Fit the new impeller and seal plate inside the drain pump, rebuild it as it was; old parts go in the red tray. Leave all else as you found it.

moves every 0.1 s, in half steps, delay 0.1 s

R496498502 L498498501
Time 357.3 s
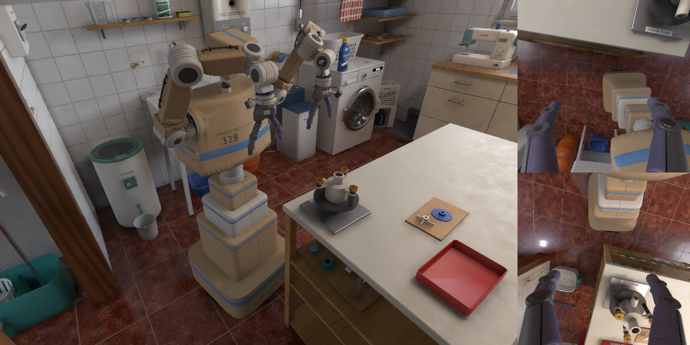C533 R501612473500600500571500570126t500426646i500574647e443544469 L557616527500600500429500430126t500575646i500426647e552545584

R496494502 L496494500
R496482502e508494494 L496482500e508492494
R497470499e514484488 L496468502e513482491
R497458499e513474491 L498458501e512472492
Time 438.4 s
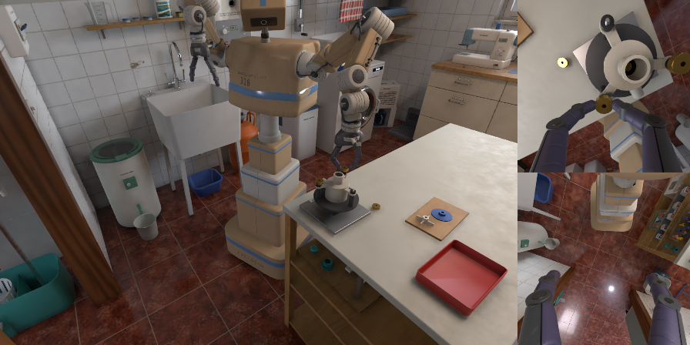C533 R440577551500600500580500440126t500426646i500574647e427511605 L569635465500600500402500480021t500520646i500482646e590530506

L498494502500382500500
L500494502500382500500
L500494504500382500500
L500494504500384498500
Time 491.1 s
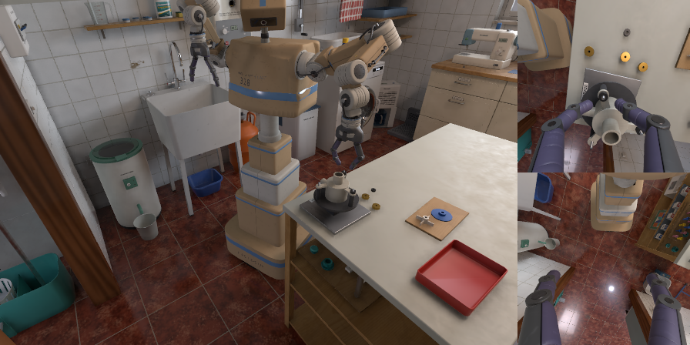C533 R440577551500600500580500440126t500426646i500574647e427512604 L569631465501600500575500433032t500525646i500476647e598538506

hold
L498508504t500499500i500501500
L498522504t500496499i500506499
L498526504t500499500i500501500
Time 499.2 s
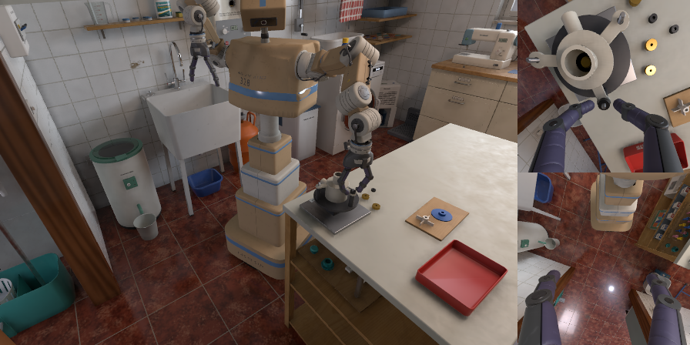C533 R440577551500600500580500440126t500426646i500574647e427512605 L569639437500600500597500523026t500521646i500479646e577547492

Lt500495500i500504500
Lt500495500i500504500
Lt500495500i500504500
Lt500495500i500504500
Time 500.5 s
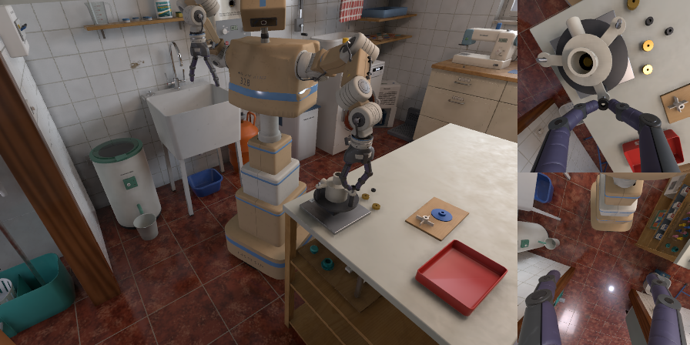C533 R440577551500600500580500440126t500426646i500574647e427512605 L569635437500600500597500523011t500514646i500485646e576545493

L500486504
hold
hold
L515498515500506502500
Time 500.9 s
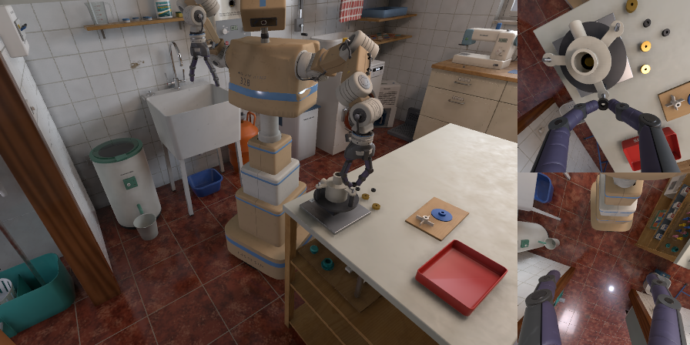C533 R440577551500600500580500440126t500426646i500574647e427512605 L570632437500600500597500523011t500514646i500485646e576544493

L533502528500516502500
L558506545498530500500
L577508558498542498500
L585512564500554500500
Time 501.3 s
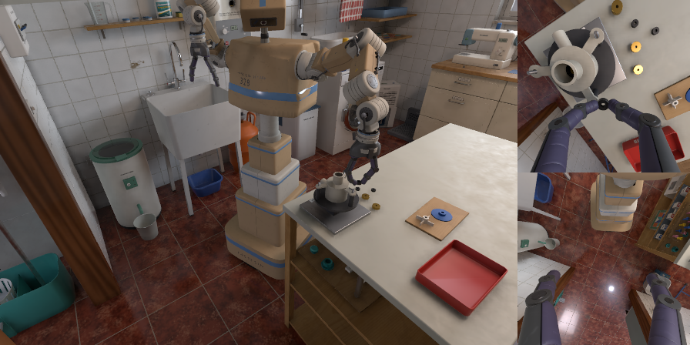C533 R440577551500600500580500440126t500426646i500574647e427512605 L577633442500600500599501511011t500514646i500485646e585542497

L587518566500562500500
L583534564500566498500
L577550558500568498500
L564568547500566498500
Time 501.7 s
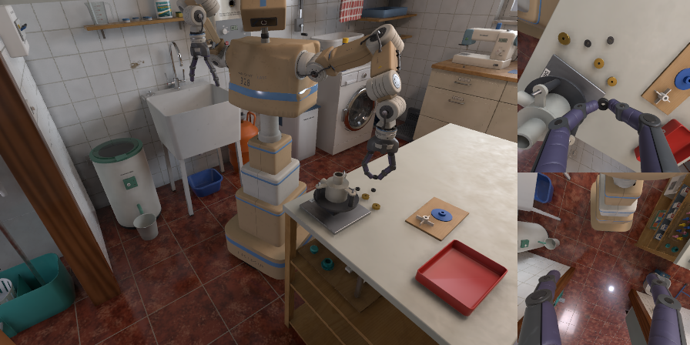C533 R440577551500600500580500440126t500426646i500574647e427512605 L595639455499600499595501467011t500514646i500485646e602542506

L550584540500562498500
L536594530500556498500
L521590519500546498500
L508570510500532498500
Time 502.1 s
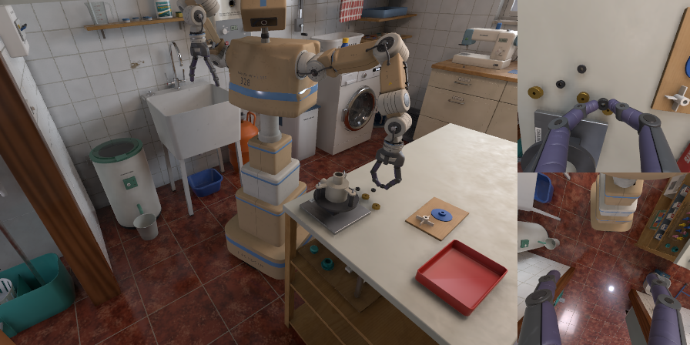C533 R440577551500600500580500440126t500426646i500574647e427512604 L606656463499600500570501429011t500514646i500485646e608550508

L502548506498518498500
L500528504
L500516504
hold
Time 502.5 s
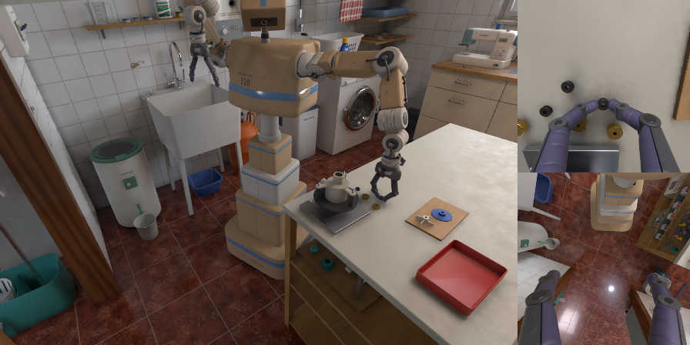C533 R440577551500600500580500440126t500426646i500574647e427512605 L607669464500600500558500419011t500514646i500485646e608559506

hold
hold
Lt500495498i500509497
Lt500498499i500503499
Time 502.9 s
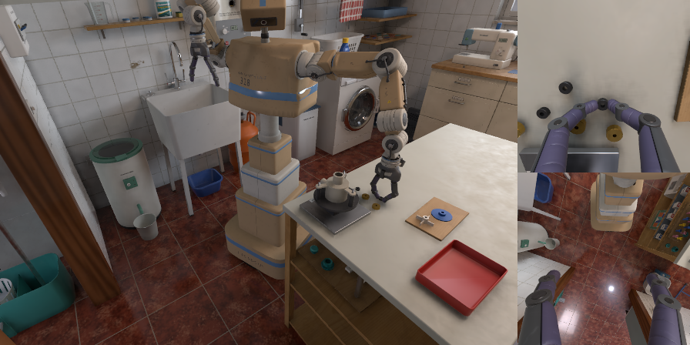C533 R440577551500600500580500440126t500426646i500574647e427512604 L607669464500600499558499419011t500513645i500485646e608560505

Lt500501500i500499500
L498498504t500504500i500497500
L498478504t500506500i500495500
L496450504t500521501i500482501
L494414504500502500500i500484501
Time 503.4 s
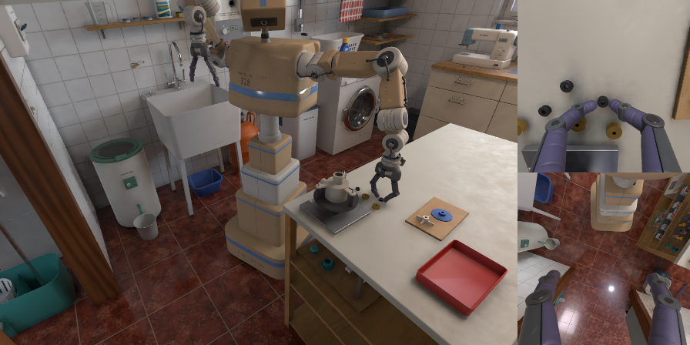C533 R440577550500600500580500440126t500426646i500574647e427512604 L607667464500600499558500419020t500518645i500481646e608559506

L486388505t500512501i500489501
L472378499t500503500i500496500
L456382492502502500500
L433400485e456440498
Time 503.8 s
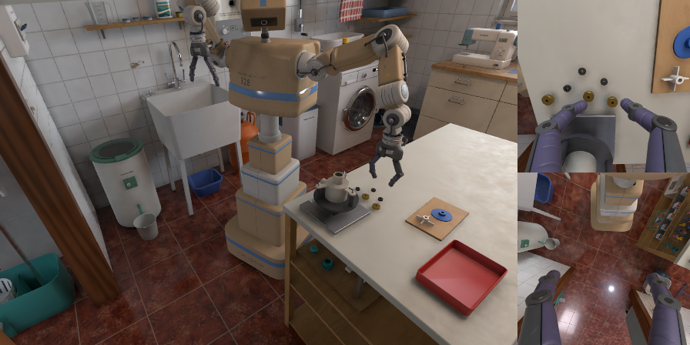C533 R440577551500600500580500440126t500426646i500574647e427512605 L603645463500600499557499418049t500533646i500467647e606543510

L413416480502502502500e445450489
L397440475500502502500
L387462474500504500500
L385476474
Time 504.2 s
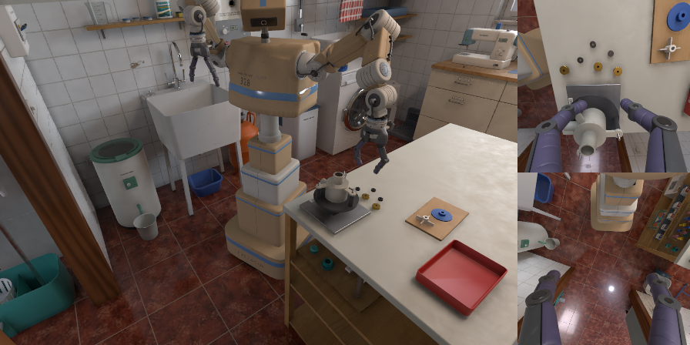C533 R440577551500600500580500440126t500426646i500574647e427512604 L584629458500600499556499417049t500533646i500467647e596532509

L389482474500502502500
L413486480
L441490487
L472492495
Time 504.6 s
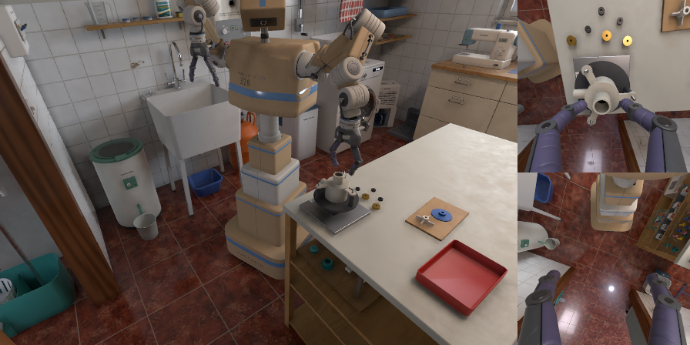C533 R440577551500600500580500440126t500426646i500574647e427512605 L564627453500600500555500416049t500533646i500467647e582530502

hold
hold
hold
hold
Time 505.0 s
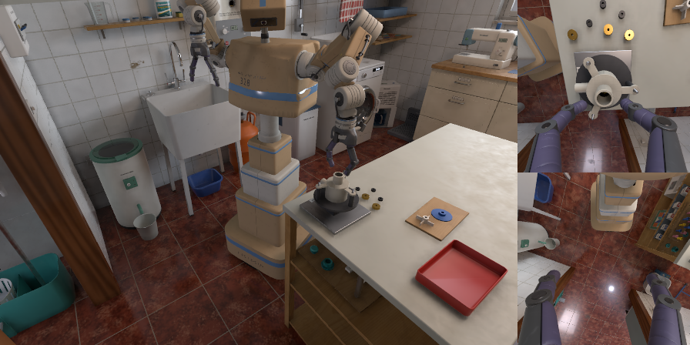C533 R440577551500600500580500440126t500426646i500574647e427512605 L560626452500600500555500416049t500533646i500467647e579530501

hold
L500510502t500498500i500504500
L500526502t500494499i500509499
L500532502t500498500i500503500
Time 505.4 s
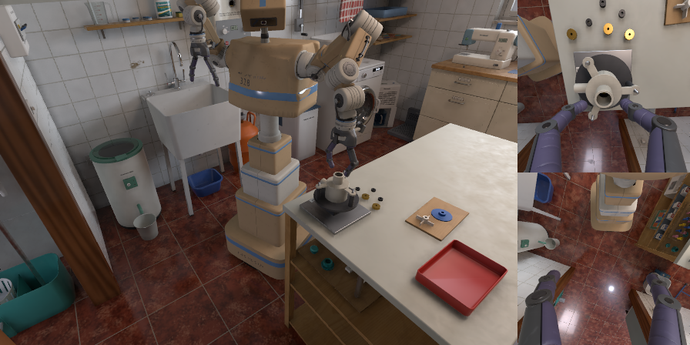C533 R440577551500600500580500440126t500426646i500574647e427512605 L560628451500600500555500416047t500532646i500469647e579531501

L500530504i500499500
L500520504500500500500
L500514504
hold
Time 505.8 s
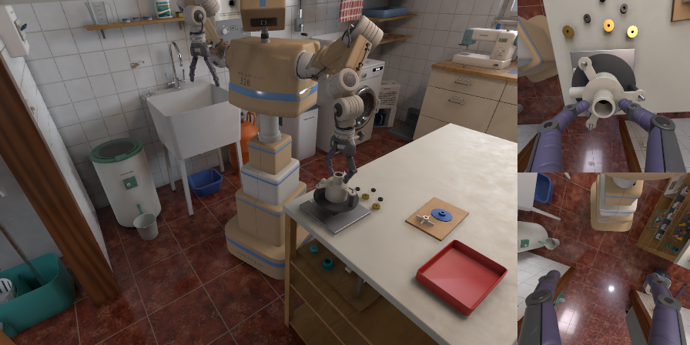C533 R440577551500600500580500440126t500426646i500574647e427512605 L560634451500600500555500416043t500530646i500470646e579534499

hold
hold
Lt500495500i500505500
hold
Lt500495500
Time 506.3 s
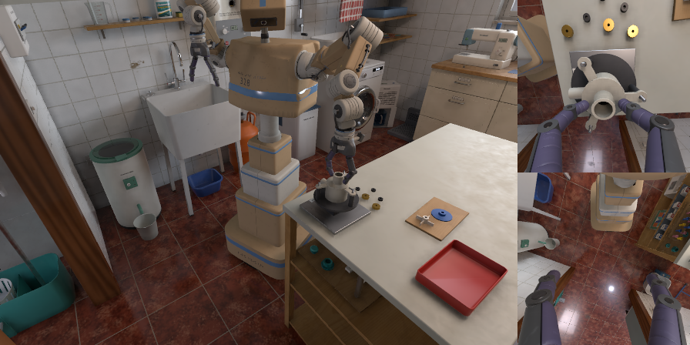C533 R440577551500600500580500440126t500426646i500574647e427512605 L561635451500600500555500416040t500528646i500472646e580535498

Lt500495500i500504500
Lt500495500i500504500
Lt500495500i500504500
Lt500496499i500506499
L498496504t500489496i500518494
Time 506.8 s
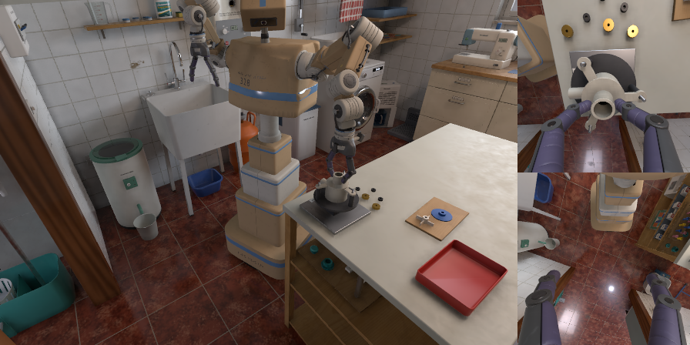C533 R440577551500600500580500440126t500426646i500574647e427512605 L561635451500600500555500416031t500523646i500475647e580535498

L498488504t500481492i500529488
L500478504t500479491i500531486
L500472504t500478491i500532486
L500470504
L500458504
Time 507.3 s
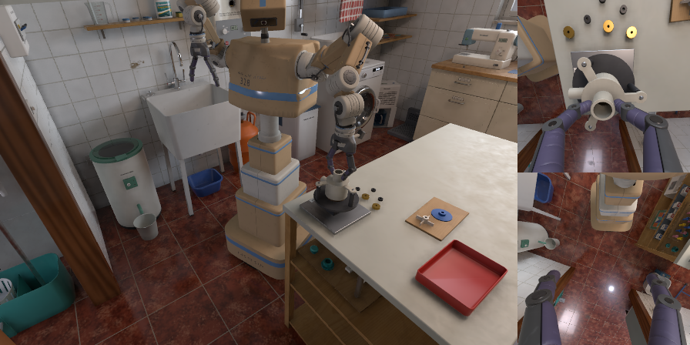C533 R440577551500600500580500440126t500426646i500574647e427512605 L560632451500600500555500416027t500521645i500477646e580533499

L500446502
L498436502
L498436504e493480512
L500446504e494488506
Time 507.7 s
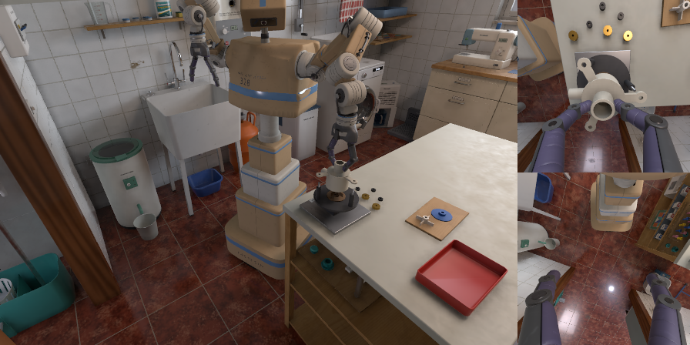C533 R440577551500600500580500440126t500426646i500574647e427512605 L560622451499600500555500416027t500521646i500477646e579528503

L500460504e494494502
L500478504e494500498
L500490504
hold
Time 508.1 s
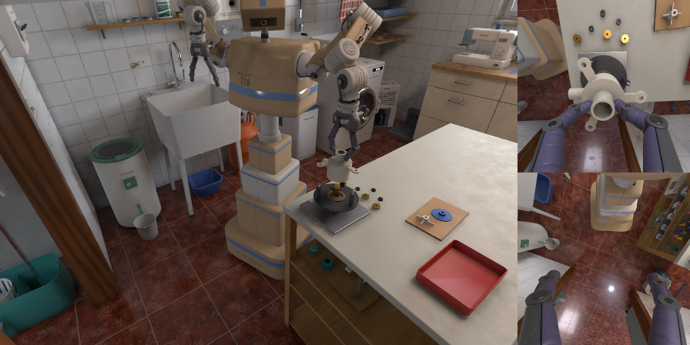C533 R440577551500600500580500440126t500426646i500574647e427512604 L561613451499600500555500416027t500521646i500477646e579526504

hold
L515492511
L535488518
L564496529
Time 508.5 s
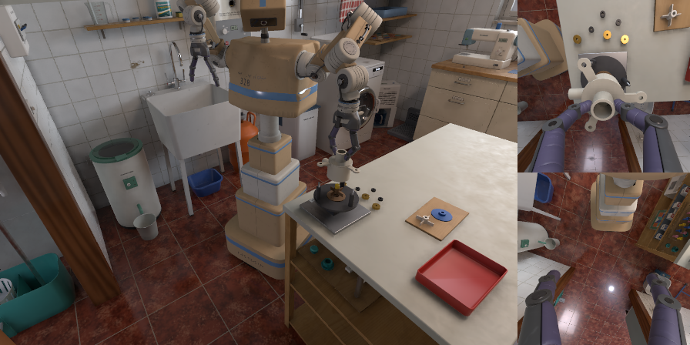C533 R440577551500600500580500440126t500426646i500574647e427512605 L562613452500600500555500416027t500521646i500477646e580526505

L584508536
L592518539500500498500
L594522541
L592524539
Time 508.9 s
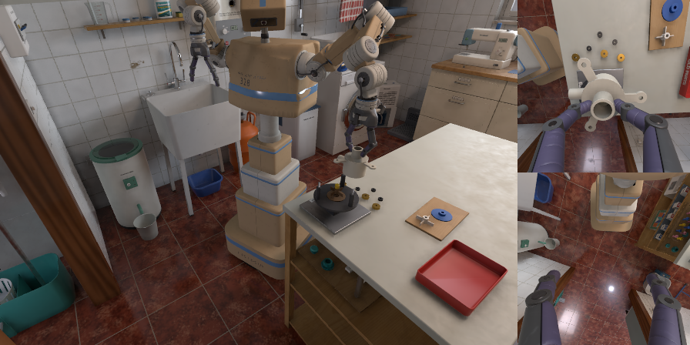C533 R440577551500600500580500440126t500426646i500574647e427512605 L575614457499600500555500416027t500521646i500477646e593527511

L592524541
L590526540
L592528539
L594530539
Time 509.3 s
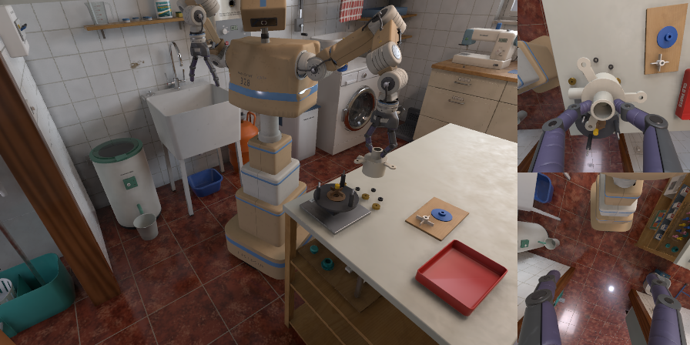C533 R440577551500600500580500440126t500426646i500574647e427512605 L598621466500600500555500416027t500521646i500477646e606531519

L590528540
L590532540
L590536540
L586542538
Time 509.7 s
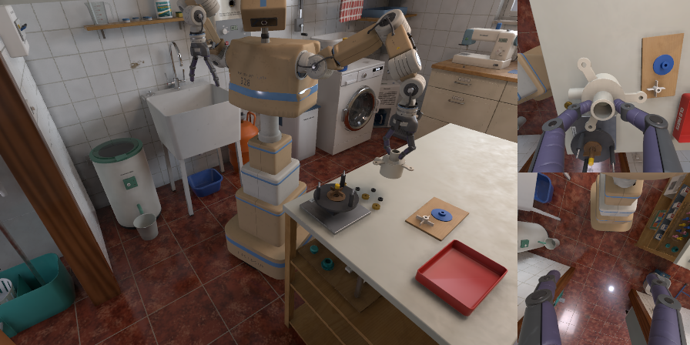C533 R440577551500600500580500440126t500426646i500574647e427512604 L618629474500600500555500416027t500521646i500477646e613534525

L582548534
L576558532
L564564529
L541558520
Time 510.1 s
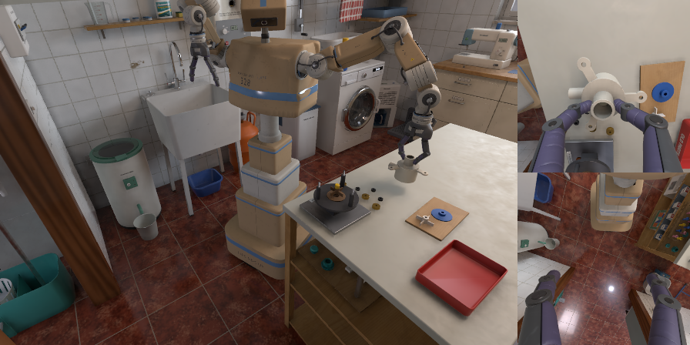C533 R440577551500600500580500440126t500426646i500574647e427512604 L633638480500600500555500416027t500521646i500477646e618540527

L516544509
L504530506
L500518504
L498506502
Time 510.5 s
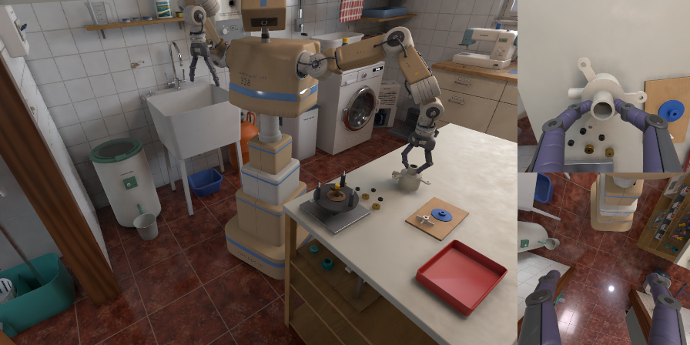C533 R440577551500600500580500440126t500426646i500574647e427512604 L641651483500600500555500416027t500521646i500477646e620547526

hold
hold
L500498504t500489496i500517494
Lt500501500i500501500
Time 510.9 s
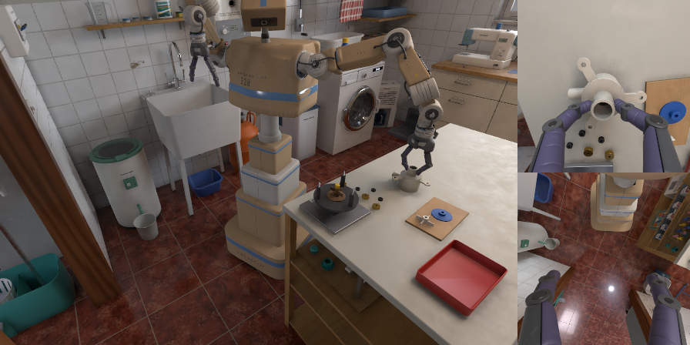C533 R440577551500600500580500440126t500426646i500574647e427512604 L641652483500600500555500416027t500521646i500477646e620548525

Lt500502500i500498500
L498494502t500504500i500496500
L498476502t500509500i500491500
L498454502500502500500t500509500i500491500
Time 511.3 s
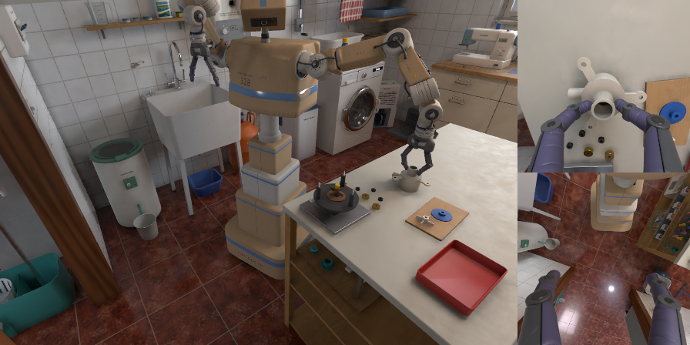C533 R440577551500600500580500440126t500426646i500574647e427512604 L641652483500600500555500416032t500524646i500475646e620548525

L488428499500510500500t500506500i500495500
L474412495500518500500i500499500
L445416483500526500500
L420432472500534502500
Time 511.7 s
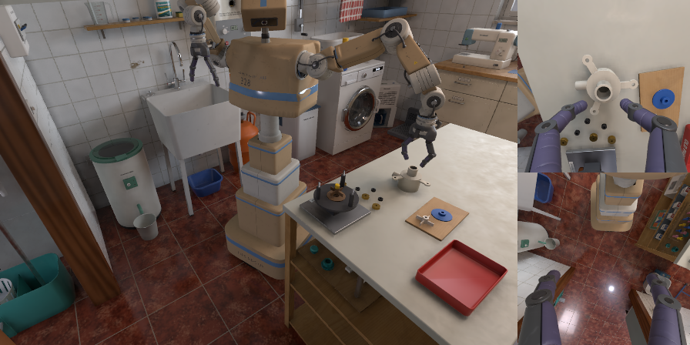C533 R440577551500600500580500440126t500426646i500574647e427512605 L638638482501600500549499413048t500533646i500467646e618539528

L404452465500540502500
L396466461500544500500
L392478459500546500500
L390484460500548502500
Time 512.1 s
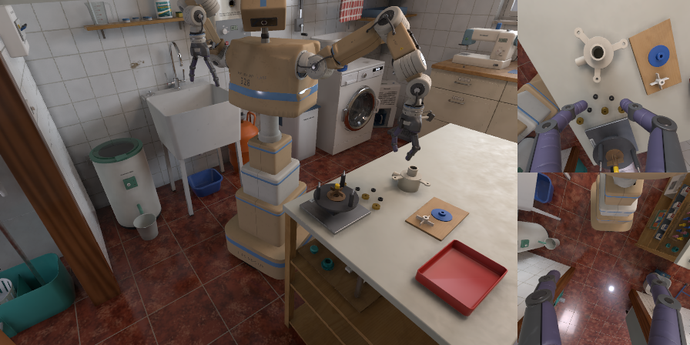C533 R440577551500600500580500440126t500426646i500574647e427512604 L619628474501600500522500402048t500533646i500468646e611531525

L388490462500548502500
L388494462500548502500
L388498460500548502500
L388500458498548502500
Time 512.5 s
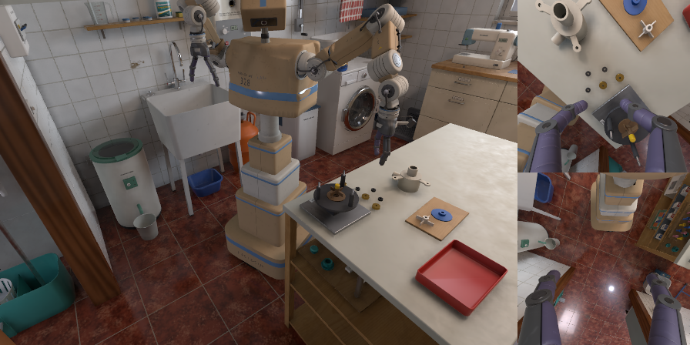C533 R440577551500600500580500440126t500426646i500574647e427512604 L595626465501600500487500401048t500533646i500468646e601529516

L388504460498544502500
L390510459500540502500
L404522465500534502500
L424530472498526502500
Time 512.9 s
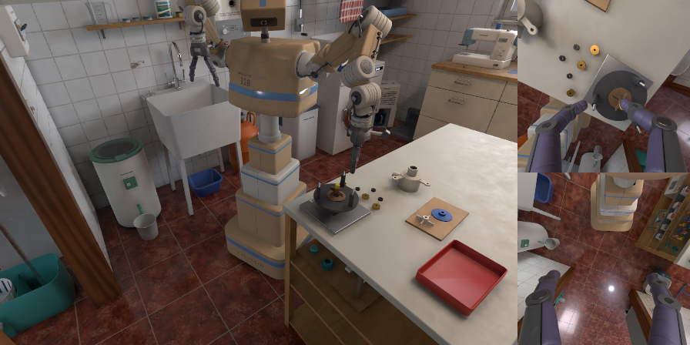C533 R440577551500600500580500440126t500426646i500574647e427512605 L571628456501600501455501411048t500533646i500468646e585529505

L455534484498516502500
L482532495
L498520500498502502500
hold
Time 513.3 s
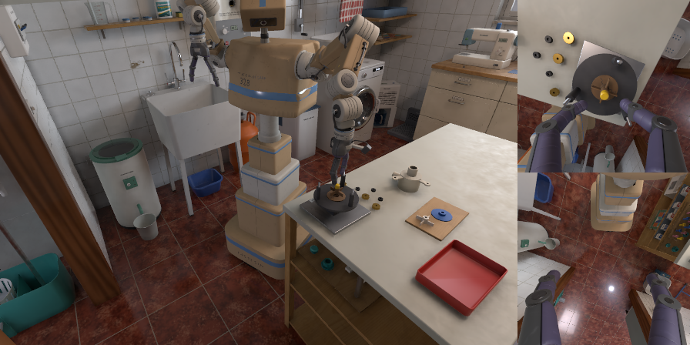C533 R440577551500600500580500440126t500426646i500574647e427512605 L560635452501600501444501417048t500533646i500468646e577534498

hold
L498494504
L498498504t500494500i500506500
L500508502t500498500i500503500
